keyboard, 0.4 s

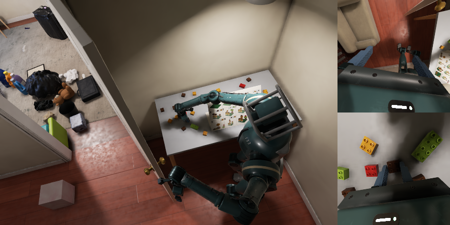R -77 1600 990, 25 96 8, 31 0 -95, 33. L -100 1134 299, 0 100 0, 21 0 98, 110. Base. Camera 1625, -12 82 55, 99 14 0

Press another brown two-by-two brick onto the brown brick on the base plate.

R> a1 f3 x33
